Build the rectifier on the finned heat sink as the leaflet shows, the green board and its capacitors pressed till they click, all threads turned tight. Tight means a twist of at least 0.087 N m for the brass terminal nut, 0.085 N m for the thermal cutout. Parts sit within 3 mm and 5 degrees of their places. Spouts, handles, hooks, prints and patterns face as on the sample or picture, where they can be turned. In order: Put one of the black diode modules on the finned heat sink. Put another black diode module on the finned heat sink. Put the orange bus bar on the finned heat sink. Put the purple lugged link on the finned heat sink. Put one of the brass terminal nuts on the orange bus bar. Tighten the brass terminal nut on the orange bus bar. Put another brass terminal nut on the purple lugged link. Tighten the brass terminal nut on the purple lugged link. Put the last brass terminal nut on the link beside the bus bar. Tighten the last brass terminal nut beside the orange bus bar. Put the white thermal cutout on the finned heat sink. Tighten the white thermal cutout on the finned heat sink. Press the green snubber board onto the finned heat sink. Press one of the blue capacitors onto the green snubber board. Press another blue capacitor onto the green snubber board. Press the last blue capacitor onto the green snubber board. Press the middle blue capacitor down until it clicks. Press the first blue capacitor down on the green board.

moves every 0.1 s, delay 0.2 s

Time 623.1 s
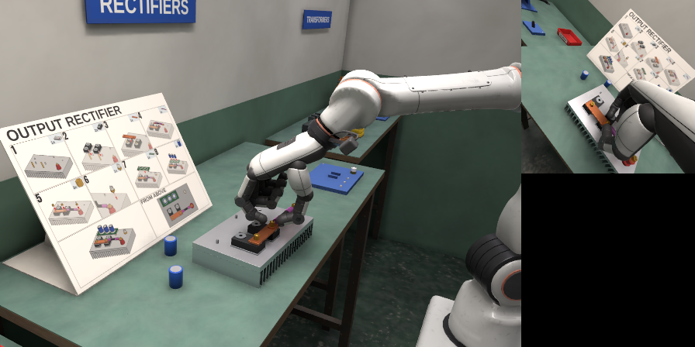C520 R511598443500600500401500516005t524547655i525586657m508561605r486557594l470556585e648530448

R500500501501501500500i501494500
Rt500504500i501494500
Rt500503500i501494500
Rt500503500i501494500
Rt500502498i501495497
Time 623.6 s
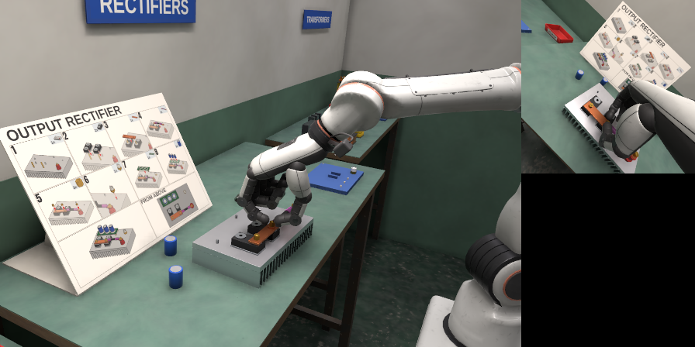C520 R511598443500600500403500524000t524552655i526581657m508561605r486557594l470556585e647530448

Rm500500498r500500498l500500498
R501500500500501500500t501505498i501494497m500500497r500501497
R501499500500508500500i501494497m500500497r500501497l500500497
R501499500499516500500t501506498i501493497m500500497r499501497
R501500500500520500500t501506497l500501498
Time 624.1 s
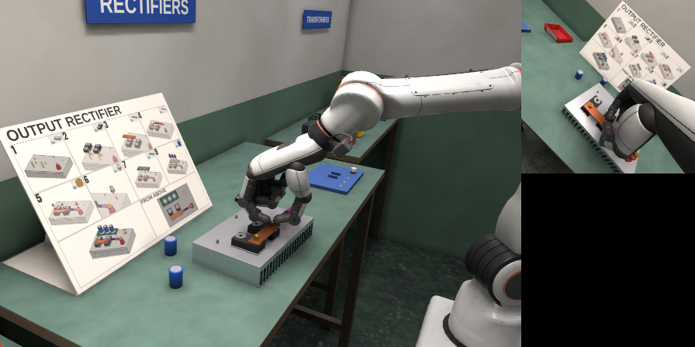C520 R511598443500600500403500525000t524553655i527578658m508561603r486558591l470556583e647530448

R501500500500521500500t502507497i501491496m500500498r500500498
R501500500500520500500
R501500500500520500500t503508496i501490494m500500498r500500499l501500499
R501500500500521500500
R502500501500521499500t503510495i501489493r500500499l501500499
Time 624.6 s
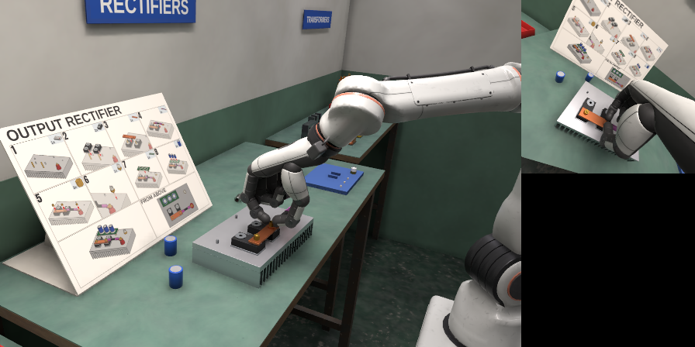C520 R511598443500600499419500558000t523553655i527579658m509562600r486558589l469557580e643529449

R502500501500521499500
R502500501500519499500
R502500501500511499500t504512495i503487493m500501499r500501498l500500499
hold
R503500500500500500500t505513494i503486492m500500498l500500498
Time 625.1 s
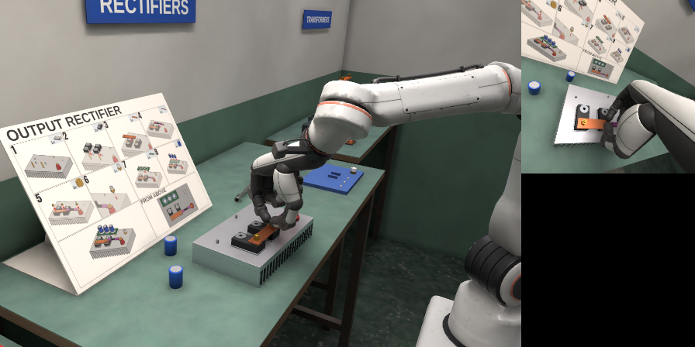C520 R510598443500600500445500584000t522553655i526579658m509562598r486558588l470557579e634529447

R502500500
Rt504514493i502485491r499500499
hold
Rt503511495i500487493r500500499
R500500500500497500500t501503498i498496497r501500500
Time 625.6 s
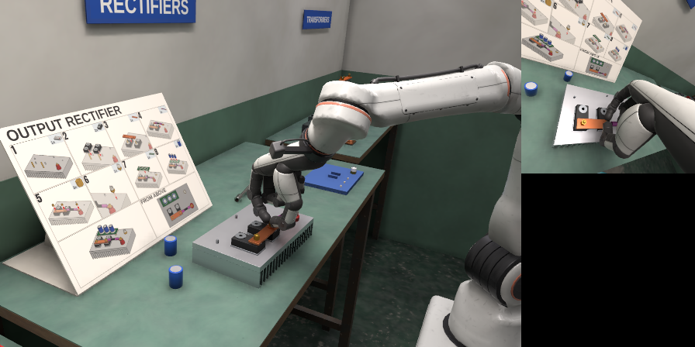C520 R511598443500600500446500584000t524554655i530578658m509562596r486559585l469557577e633529447

R501500501500494500500t500499500i498501500
R502500501500492500500t501498500i500502500
R502500501500490500500t500497500i499503500
R501499501500482500500t500496500i500504500
R501498502500474500500t500494500i499507500m500500502r500500502l500500501
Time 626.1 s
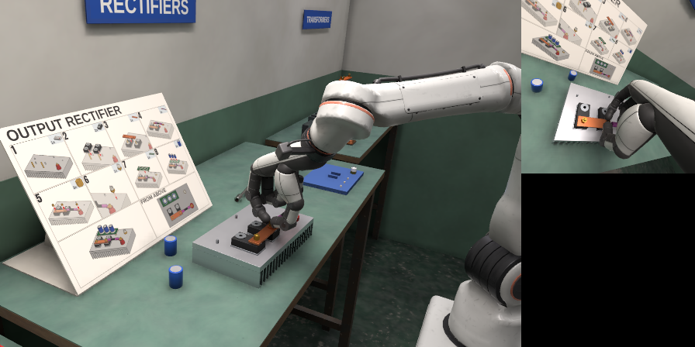C520 R511599443500600500439500579000t524552655i528579658m509562596r487558585l469557577e635529447

R501498502500470500500t501497500i499506500m500500505r499499503l500500502
R501499501499469501500i498503499m500500507r499499506
R501499501499471501500i498500499m500500506r500498504l500500502
R501498501499474501500r500500503l500500502
R500498501500477501500m500500502r500500503l500500502
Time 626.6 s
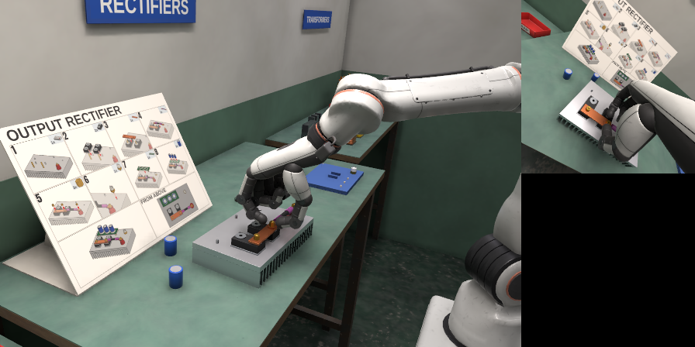C520 R511599443502600500408501540005t524547655i526586657m509562602r486557590l469557579e644530449

R500498501500479502500l501500502
R500499501499482501500l501500502
R500499502499485501500l501500502
R500499501499488500500
R501499501499492500500l500499502
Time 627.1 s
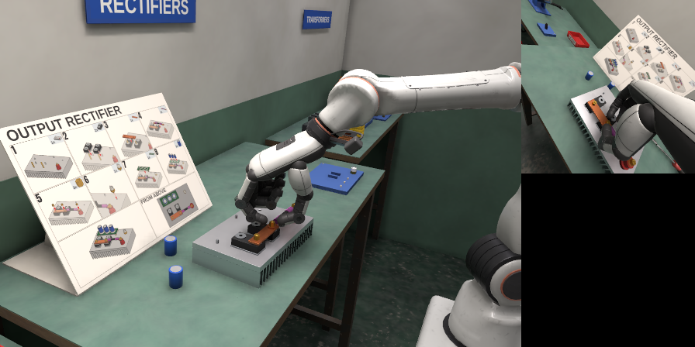C520 R511598443501600501400501501005t524547655i525586657m509561605r486557594l470556582e647530447

hold
hold
hold
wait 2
R501499500500503500500
R501500500500506500500
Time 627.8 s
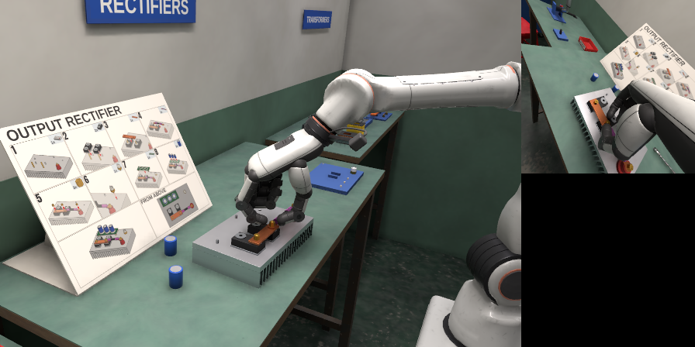C520 R511598443500600500400500492005t524547655i525586657m509561605r486557594l469555585e647530447

R501500499500510500500
R501500500500514500500
R501499500500518500500
R501499500500521500500
R501499500501521501500
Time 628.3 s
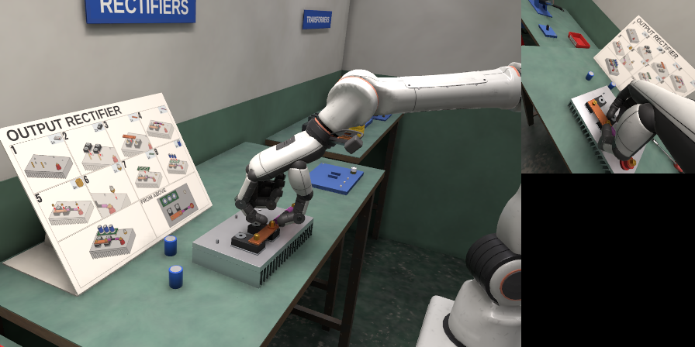C520 R511598443501600500400501506005t524547655i525586657m509561605r486557594l469555585e648530447

R500499501501519501500
R500499500501515500500
R500500500500511499500t500503500i500497500
R500500500500506499500t500505500i500494500
hold
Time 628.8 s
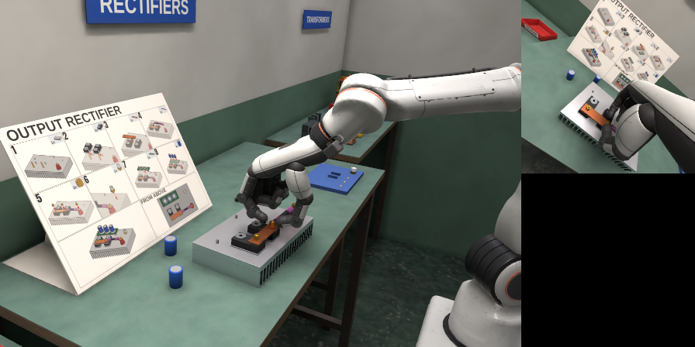C520 R511598443500600500409500541005t524547655i525586657m509561605r486557594l469555585e646530449

Rt500504499i501494499
Rt500503499i501494499
R501499501t500503500i501494500
Rt500498500i500499499
Rt501508495i502491494m500500498r500500498l501500498
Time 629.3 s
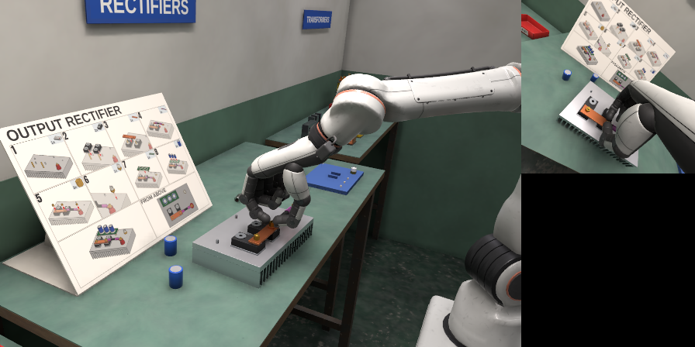C520 R511598443500600500411500546000t524553654i526579657m509561605r486557594l469555585e645530449

Rt502517490i503483488m500500496r500500496l501501496
Rt503524486i505476484m500500495r500500496
R501500500500501501500m500500495r500500496l501501496
R501500500500509500500t503524486i501476484m500500496r500500496l501501497
R502500501500517500500t506524486m500500496r500500496l501501497
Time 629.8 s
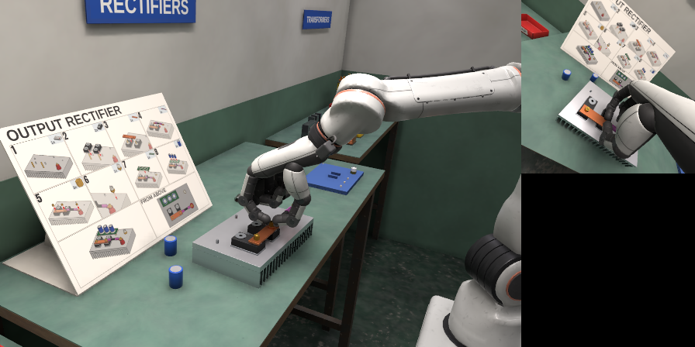C520 R511598443501600500411501546000t525554654i530578657m509561601r486557590l470556581e645530449

R502500502500521500500m500500496r500501496l500501497
R502500502500522500500t507524486m500500496r500501496l500500497
R502500501500522500500m500500496r500501496l500501497
R502500501500522499500m500501496r499501496l500501497
R502500501500522499500
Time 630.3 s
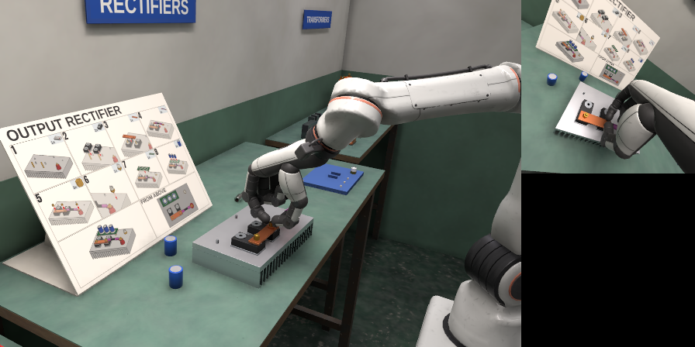C520 R510598443500600500428500569000t522554654i527578657m509562594r486557584l470558576e639529448

R503500501500521500500m500502498r499502498l500501498
R503500501500513500500
hold
Rt509525485m500500499r500502499
hold
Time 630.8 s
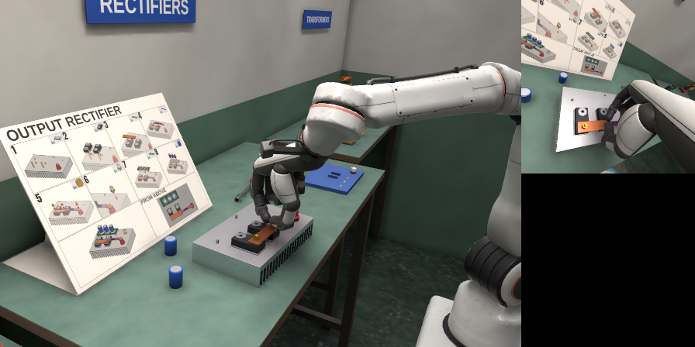C520 R510598443499600500456500590000t521554655i527578657m509564590r486559580l469559572e630529446

hold
R503500501500498500500t505513494i502487493
R503500501500495500500t499500500i500499500m500500501r500499500
R503500501500492500500t500499500i500501500
R502501501500489500500t499498500i499502500
R502500501500480500500t500497500i500503500
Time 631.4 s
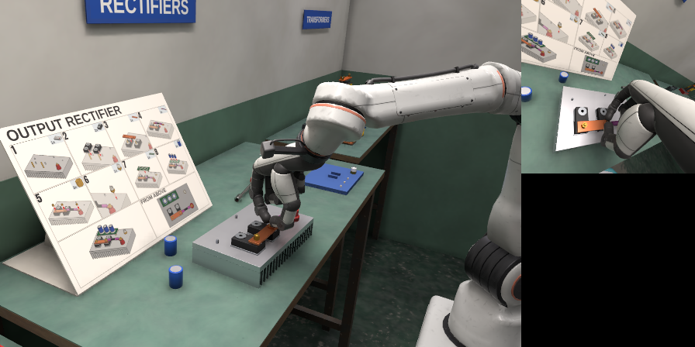C520 R510598443500600500453500588000t522554655i528578658m509564589r486561579l469560572e630529446

R502499501500471500500t500496500
R502498502499465500500t502495500i499506499m500499506r500500504l501498505
R501499502499464500500i498505499m500498510r500499505l500498505
R501498501499467501500t502498500i498503499m500498510r500498510l501497508
R501498501499471502500t502500500m500500508l500499505
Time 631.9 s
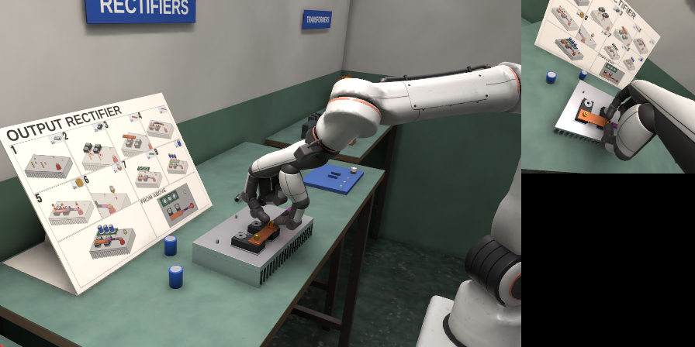C520 R511599443502600500421501561002t521549655i527583657m509563591r486560581l469559573e641529449

R501498501500474502500m500499504r500500505l500501504
R500498501500477501500m500500503r500500503l500500502
R500499501499480501500m500501503r500500503l501500502
R500499501499483501500m500501502
R500499501499488501500r500499502l501499502
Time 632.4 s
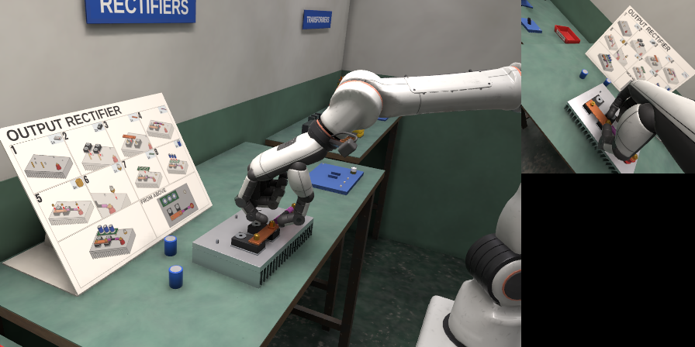C520 R511598443501600501401501512004t524548655i525586657m509561603r486558591l469557582e647530448

R500499501499492501500
hold
R501499500500499500500
hold
hold
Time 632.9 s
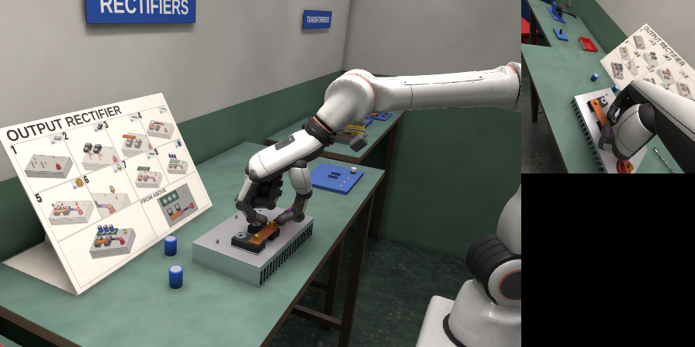C520 R511598443500600500400500492005t524548655i525586657m509562605r486557594l470555584e647530447

hold
R501500501500499500500
R501500501500498500500t500503500i500497500
Rt500505500i500495500
hold
Rt500503500i501495500
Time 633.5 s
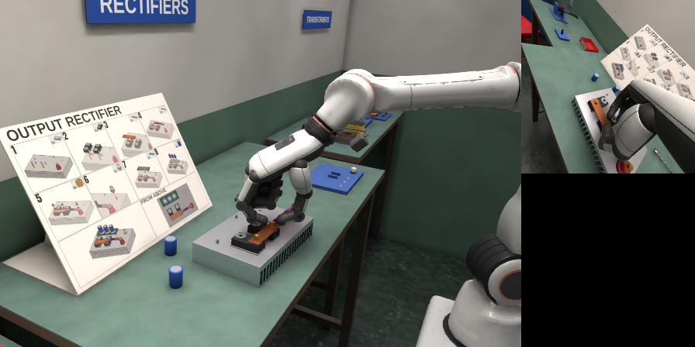C520 R511598443500600500400500490004t524548655i525586657m509562605r486557594l470555584e647530447

Rt500503500i501495500
Rt500503500i501495500
Rt500504500i500499500
Rt501503498i501495497r500500499
R501500500t502513492i503486491m500500496r500500496l500501497
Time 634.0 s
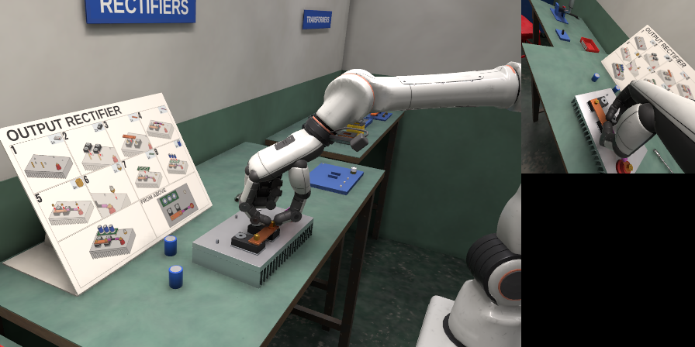C520 R511598443500600500401500490000t524554655i526579658m509562605r486557594l470555584e647530447

Rt502511493l501500496
R501500500499502500500t502512494m500500495r500500496l501501496
R501500500499510500500t502513493i501485492m500500495r500500496l500501497
R501500499500518500500t502514493r500501496l500501497
R501500500501522500500i501484491m500500496l500501497
R501500500500523500500t504515492m500501497r499501497
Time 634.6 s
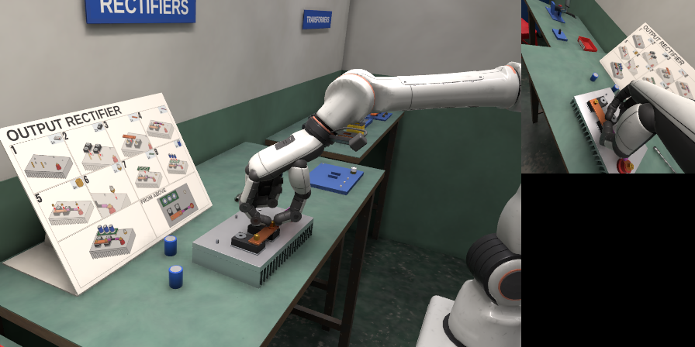C520 R511598443500600499400500496000t524554655i528579657m509562599r486557589l470557579e647530447

R501500501500523500500
R501500502500523500500t506516491i502482490r499502498l500500499
R501500502501523500500
R501500501501522500500t507518490i500483489m500500499r500502498
R499498501501513500500t505518491i497491495l501500499
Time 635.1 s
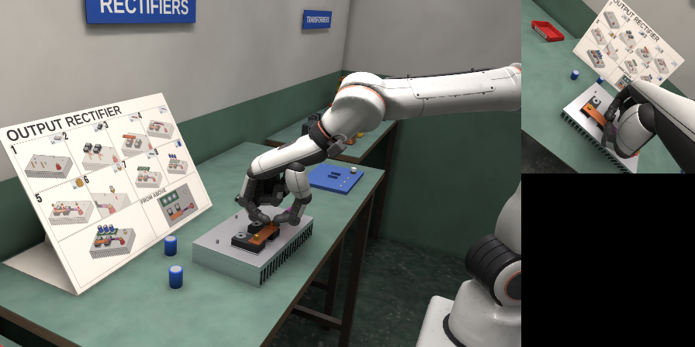C520 R511598443500600499407500537000t521554655i530578657m509563594r486558584l469558576e646530449

Rt505518491i498490494m500500498
R500498504500501500500i503487492
R500499504500500500500t506519491i503486491r500500499l500501499
R500499503t506520490i503485490
Ri503484490m500500499
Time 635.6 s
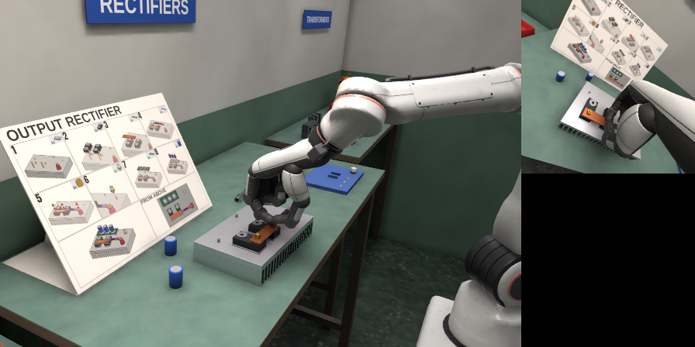C520 R511599442500600500417500556000t521557653i527571655m509563593r486560583l470558575e643529449

Rt506521489i503483489r500501499
Rt506522489l501500499
Rt506522488l500500499
R500499502500497500500t505515492i502490492m500500503r500499502l501499502
R500499502500494500500t504501498i500503499m500499508r500497505l501498505
R501499502500491500500t503491501i498513501m500499508r500497510l501497509
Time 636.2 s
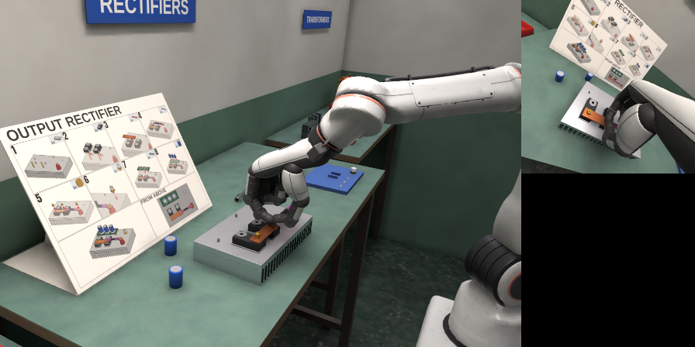C520 R511598443500600500417500556000t521558654i528571655m509563592r486560581l469559574e643529449

R501499501500490500500t503490501i498513502
R500499501499489500500i498510502m500500503r500500506l500499505
R500499502499487500500i499504501m499500503r500500503
R501499501500483500500m499500503
R501499501500480500500m500500503l501500501
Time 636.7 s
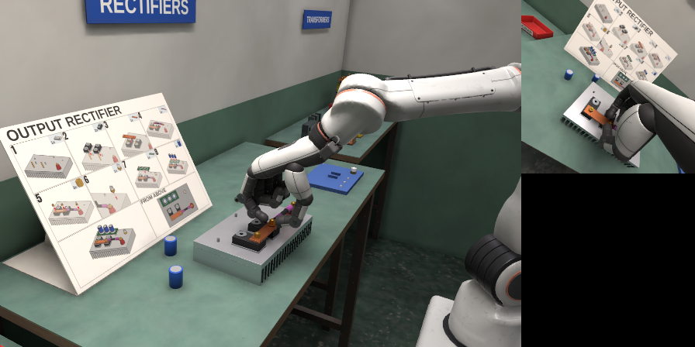C520 R511598443500600500409500540004t524549654i525585656m509562601r486557592l469555584e646530449

R501499501500480500500m500500503
R501499501499481501500i500499500
R501499500499483501500
R500499501499486500500
R500499501500490500500
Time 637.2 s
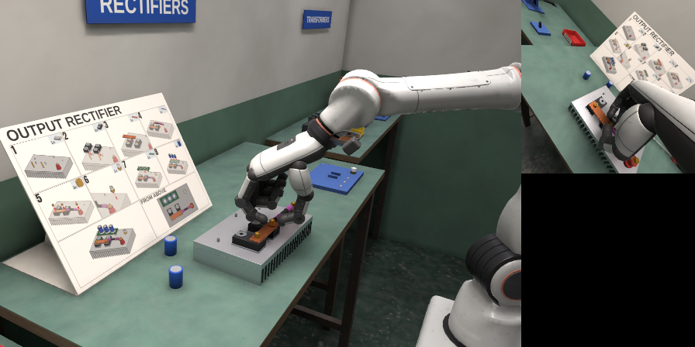C520 R511598443500600500400500506005t524548654i525586657m509561605r486557594l470555585e648530447

R500500500500494500500
R501500500499497500500
R501500500499499500500
R501499500
hold
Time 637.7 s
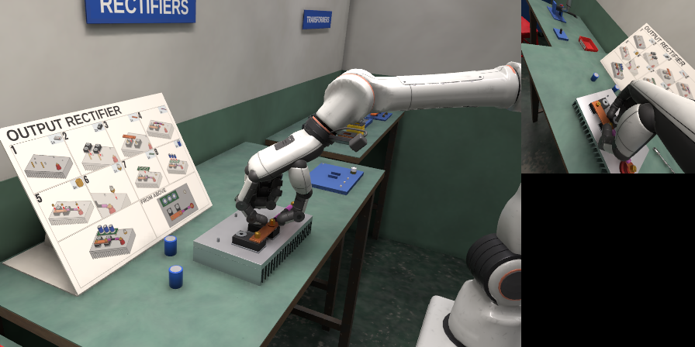C520 R511598443501600500400501492004t524548654i525586657m509561605r486557594l470555585e647530447

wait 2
R501500503500499500500
R501500506
R501500507500499500500
R501499505
hold
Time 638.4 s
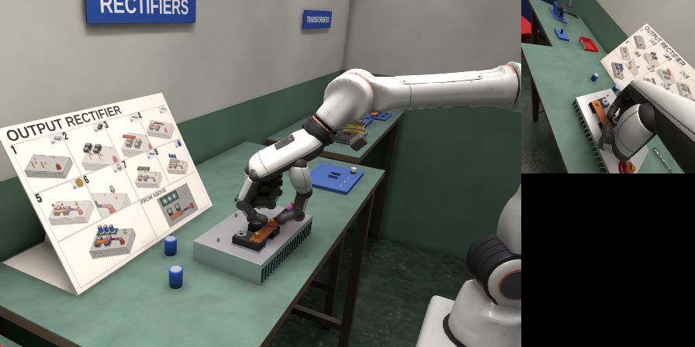C520 R511598444501600500400501491004t524548654i525586657m509561605r486557594l470555585e647530446

R501499501
hold
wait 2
R501500501500499500500
R500500501500498500500t500502500i500497500
R500499500500498500500t500505500i500495500
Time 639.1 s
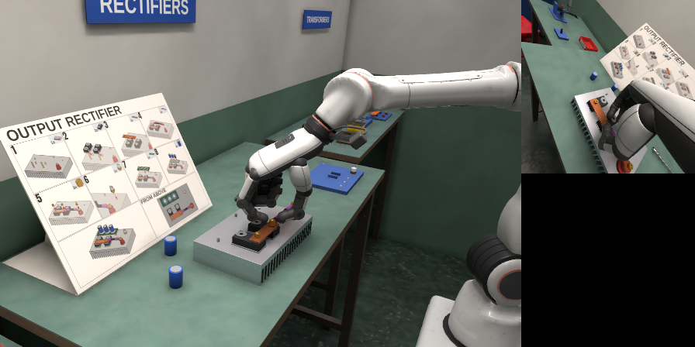C520 R511598445501600500400501490004t524548654i525586657m509561605r486557594l470555585e646530446

Ri501494499
Ri501494499
R501500501t500503500i500495500
Ri500495500
Rt500503500i500500499
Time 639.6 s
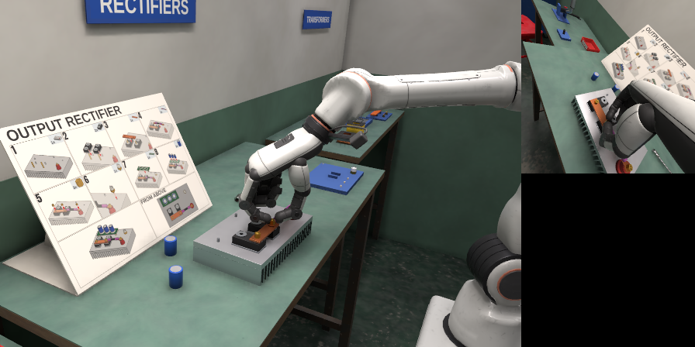C520 R511598445501600500401501488000t524553654i526580657m509561605r486557594l470555585e646530446

Rt500499500i500498499
Rt501508495i502489494m500500498r500500498l500501498
Rt503517491i504481489m500499495r500500496l501500496
R501500501500501500500t504524486i506475484r500500496l501500496
R501500501500508500500m500500495r500500496l501501496
R501500501500515500500m500500495r500500496l501501496
R501500501500518500500r499500496
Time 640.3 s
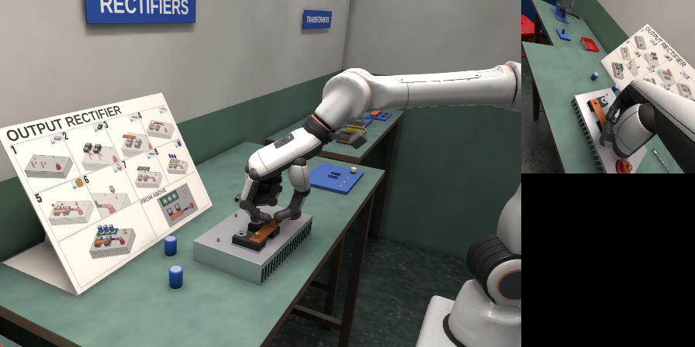C520 R511598445501600500401501490000t524554654i526579657m509561601r486557590l470556581e646530446

R501500501500519500500m500500496r499501496l500501497
R502500501500519500500m500500496r500501496l500501497
R501500501500519500500
R501500501500519500500m500501496r500501497l500501497
R501500501500517500500
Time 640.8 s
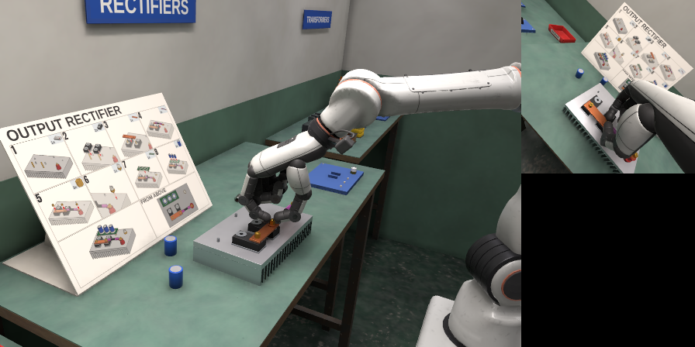C520 R511598445501600499403501523000t522554655i526580657m509561593r486558583l470558575e648530448

R501500501501511500500m500502498r499502498
Rt507525485m500502498l500501499
hold
Rr500502499
hold
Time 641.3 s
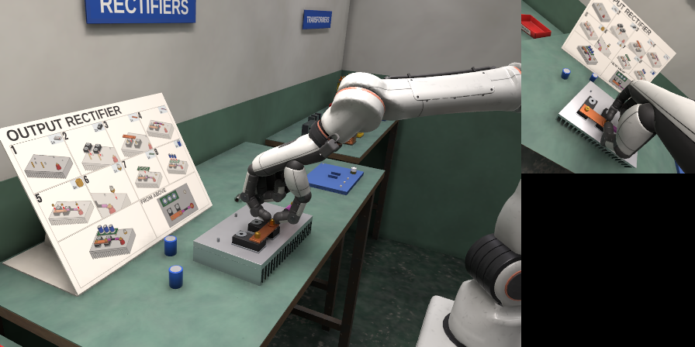C520 R511598445500600500410500543000t522554655i526579657m509564589r486559580l469559573e646530449

hold
R501500500500497500500t504513493i503487493
R501500500500494500500t499500500i500499500r500499500
R501500500499492500500t500499500i500501500
R500500500499491500500t499498500i499502500
R501500501500490500500t500497500i500503500
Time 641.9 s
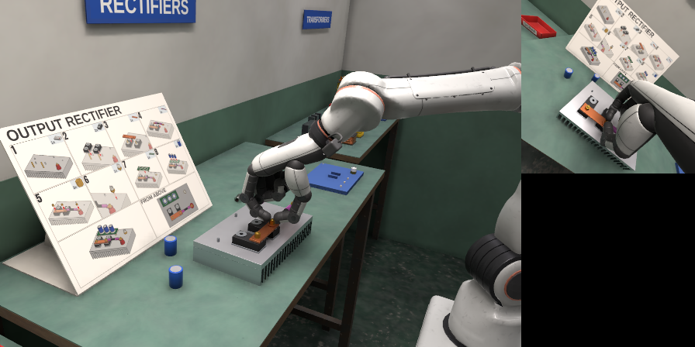C520 R511598446501600500407500537000t522554655i526579657m509564589r486560580l469559572e647530448

R501500501500488501500t500496500i499503500
R501499501500484501500t501495500i499505500m500498506r500500504l501498504
R500499500500482500500t502497500m500497510r500498505l500498504
R500499501499482500500i500502499m500497511r500496506l501497508
R500499501499484500500m500500509r500498508
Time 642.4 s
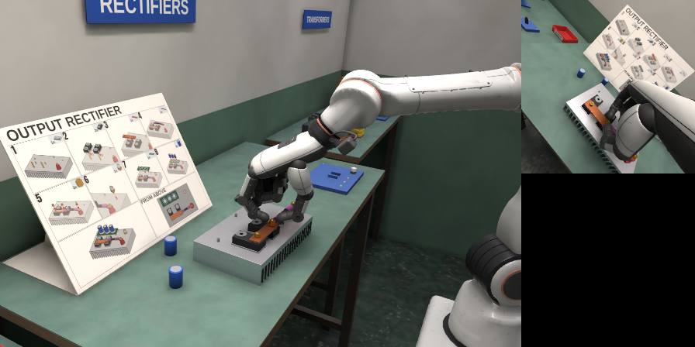C520 R511598446500600501401500513004t522548655i525585657m509562592r486560582l469558575e648530447

R500499501499488500500m500502505l500500504
R501499500500492500500m500500503r500501505l500500502
R501499501m499500503l500500503
R501499501499499501500r500500502
Rl501500502
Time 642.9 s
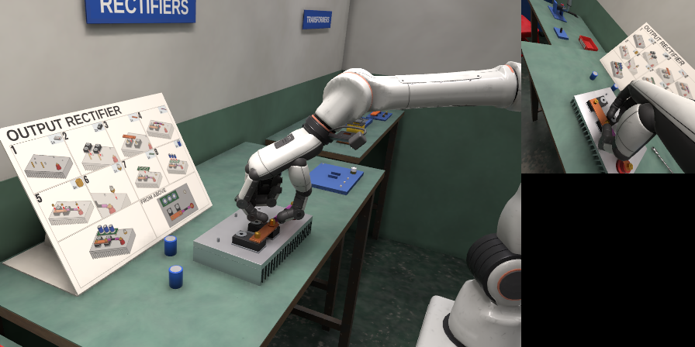C520 R511598445501600501401501490004t524548655i525586656m509561604r486557592l469556582e646530446

hold
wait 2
R500496500
R501491501t500497500i499503500
R502487505500501500500t500494500i499505500
R502486511500502500500i499505500
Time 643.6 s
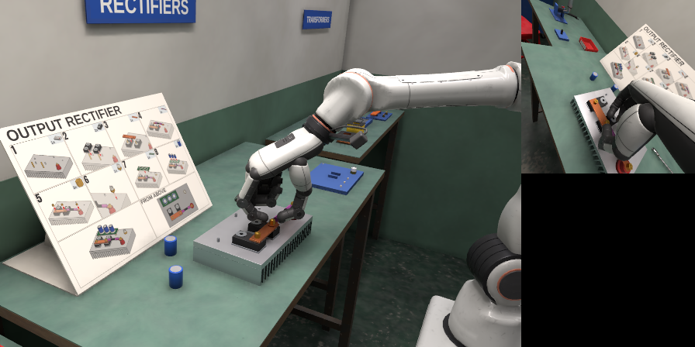C520 R511598446500600500401500490004t524548655i525586657m508561605r486557593l470556584e647530446

R504488523500505500500
R505490535500508500500
R508492544500510499500
R509494551501513499500
R511497553501515500500
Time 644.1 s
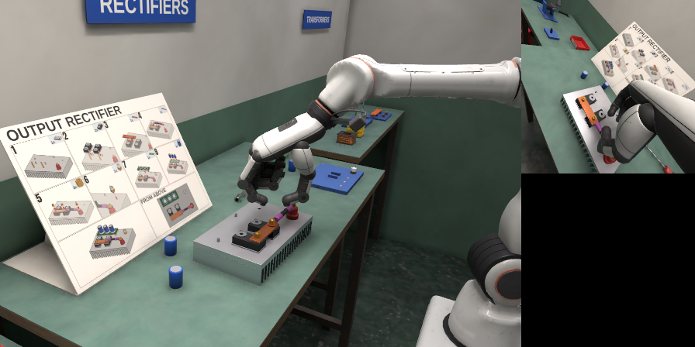C520 R512592455500600499400500497013t524542655i524592657m508561605r486557593l470556584e648530445

R513497552501516500500
R515498553501517500500
R516499552501518499500
R519500550501519499500
R521500550502520499500
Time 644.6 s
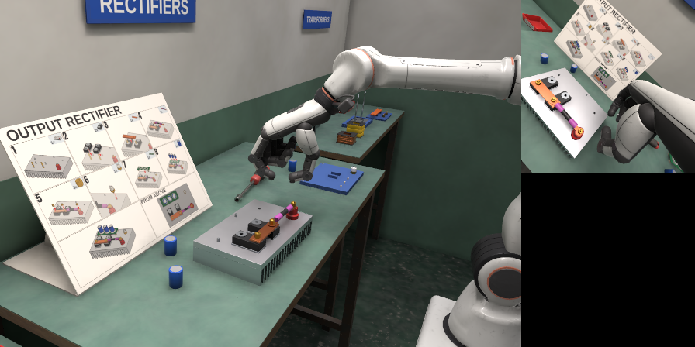C520 R517589482500600499403500524013t524542655i524592657m508561605r486557593l470556584e647530442

R523501549502521500500
R525501548501521499500
R527502547501521499500
R529503546502521499500
R531503543502521499500
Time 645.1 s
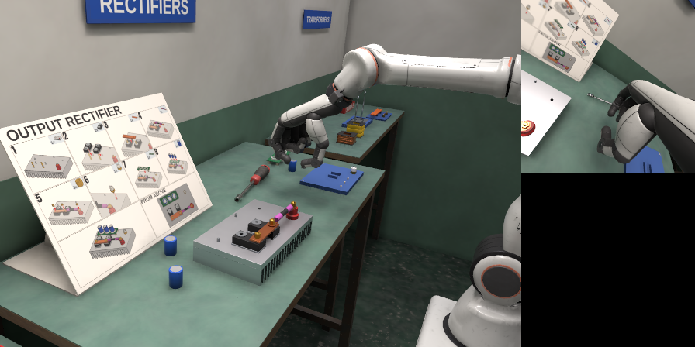C520 R528590509500600498418501558013t524542655i524592657m508561605r486557593l470556584e646530440

R532503542501521499500
R535504541501521499500
R536505540501520499500
R537506538502519499500
R539507537502518498500
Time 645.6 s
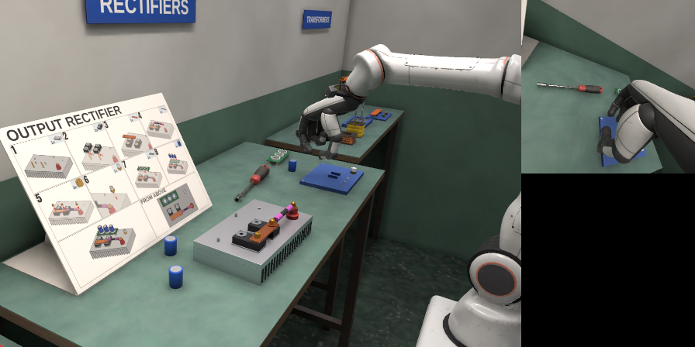C520 R544591533499600498446501584013t524542655i524592657m508561605r486557593l470556584e643530439

R540508534501517498500
R540510533501516499500
R539511531501514499500
R537512528501513499500
R530512522501510499500
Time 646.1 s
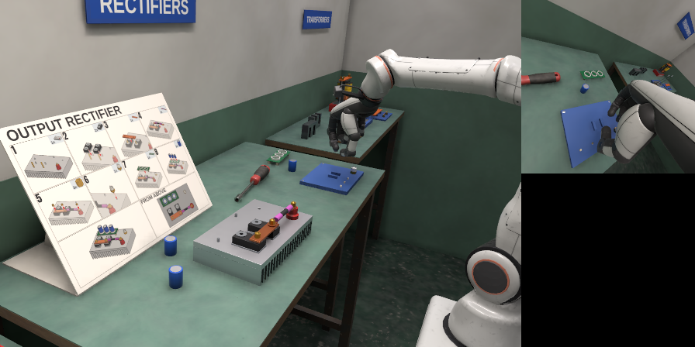C520 R565595553499600499476501597013t524542655i524592657m508561605r486557593l470556584e640529439

R523512516501507498500
R515511511501504498500
R510511507501503499500
R506510503
R502509501
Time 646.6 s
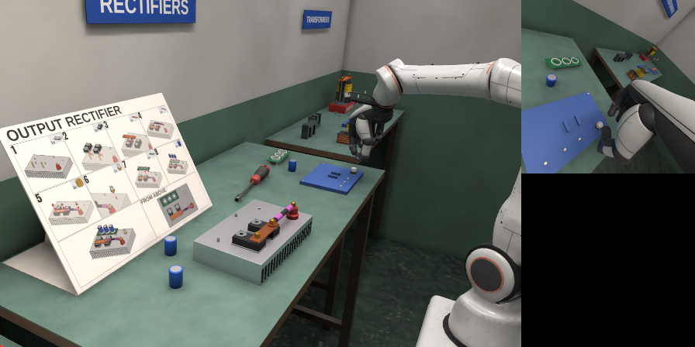C520 R579601564500600499492501600013t524542655i524592657m508561605r486557593l470556584e637529442

R500506501
R500505500
R500502499500501500500
hold
hold
